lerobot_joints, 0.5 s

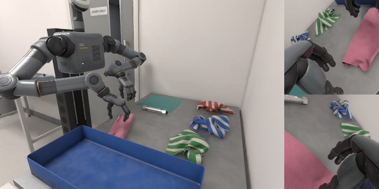R joints 3 59 -31 133 33 -60 28, 465 -181 894, -1 0 -100, 88 47 -1, 56, tips 17 10 124, 27 83 125, 6 83 125, -16 83 121. L joints 43 57 -88 144 3 -81 89, 367 34 912, 3 -2 -100, -97 26 -3, 46, tips 16 -15 123, 26 -78 124, 6 -78 125, -15 -78 121. Torso joints 692. Base. Camera 920 -754 1260, -45 83 -32, 88 48 0
{"right_j1.pos": 2.9, "right_j2.pos": 59.1, "right_j3.pos": -31.5, "right_j4.pos": 132.6, "right_j5.pos": 33.2, "right_j6.pos": -59.5, "right_j7.pos": 27.9, "right_grip.pos": 59, "right_thumb_x.pos": 16.7, "right_thumb_y.pos": 10.4, "right_thumb_z.pos": 124.0, "right_index_x.pos": 26.8, "right_index_y.pos": 83.0, "right_index_z.pos": 125.1, "right_middle_x.pos": 5.6, "right_middle_y.pos": 83.3, "right_middle_z.pos": 124.8, "right_ring_x.pos": -15.8, "right_ring_y.pos": 83.2, "right_ring_z.pos": 121.1, "left_j1.pos": 42.6, "left_j2.pos": 56.9, "left_j3.pos": -87.7, "left_j4.pos": 144.0, "left_j5.pos": 3.5, "left_j6.pos": -81.3, "left_j7.pos": 88.9, "left_grip.pos": 48, "left_thumb_x.pos": 16.4, "left_thumb_y.pos": -15.3, "left_thumb_z.pos": 123.5, "left_index_x.pos": 26.4, "left_index_y.pos": -78.0, "left_index_z.pos": 124.3, "left_middle_x.pos": 5.6, "left_middle_y.pos": -78.2, "left_middle_z.pos": 124.9, "left_ring_x.pos": -15.4, "left_ring_y.pos": -78.1, "left_ring_z.pos": 121.2, "t1.pos": 692.3, "forward.pos": 0.0, "left.pos": 0.0, "turn_left.pos": 0.0}

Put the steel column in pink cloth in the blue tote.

{"right_j1.pos": 10.0, "right_j2.pos": 52.8, "right_j3.pos": -37.1, "right_j4.pos": 129.4, "right_j5.pos": 29.5, "right_j6.pos": -67.8, "right_j7.pos": 33.3, "right_grip.pos": 71, "right_thumb_x.pos": 16.7, "right_thumb_y.pos": 4.4, "right_thumb_z.pos": 124.0, "right_index_x.pos": 27.0, "right_index_y.pos": 89.1, "right_index_z.pos": 125.2, "right_middle_x.pos": 5.6, "right_middle_y.pos": 89.3, "right_middle_z.pos": 124.8, "right_ring_x.pos": -16.0, "right_ring_y.pos": 89.3, "right_ring_z.pos": 121.1, "left_j1.pos": 7.3, "left_j2.pos": 46.2, "left_j3.pos": -52.8, "left_j4.pos": 143.9, "left_j5.pos": 4.3, "left_j6.pos": -81.2, "left_j7.pos": 51.3, "left_grip.pos": 52, "left_thumb_x.pos": 16.5, "left_thumb_y.pos": -14.0, "left_thumb_z.pos": 123.5, "left_index_x.pos": 26.4, "left_index_y.pos": -79.4, "left_index_z.pos": 124.3, "left_middle_x.pos": 5.6, "left_middle_y.pos": -79.3, "left_middle_z.pos": 124.8, "left_ring_x.pos": -15.3, "left_ring_y.pos": -79.8, "left_ring_z.pos": 121.2, "t1.pos": 692.4, "forward.pos": 0.1, "left.pos": 0.0, "turn_left.pos": 0.0}
